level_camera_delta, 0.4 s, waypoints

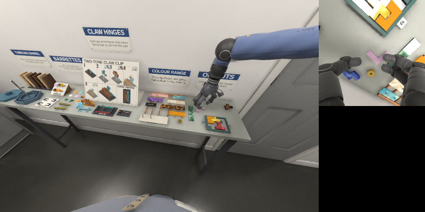R 299 503 531, -2 100 0, -90 -2 -43, 50, tips 0 -37 160, 15 36 162, -15 36 162. Base. Camera 541, 0 69 72, 100 0 0

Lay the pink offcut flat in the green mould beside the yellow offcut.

R491504494499569500501t500500500i500500500m500500500
